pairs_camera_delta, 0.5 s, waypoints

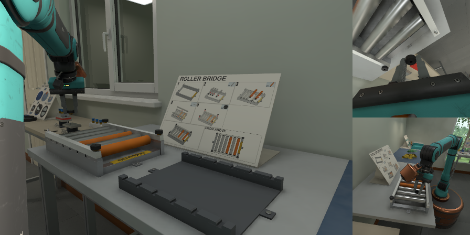R -395 -29 854, -11 87 48, -94 7 -35, 25. Camera 248, -1 -99 -16

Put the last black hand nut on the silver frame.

position x=-65 y=+32 z=-39 rotation rx=-0.2 ry=-2.4 rz=-0.2 grip=-25
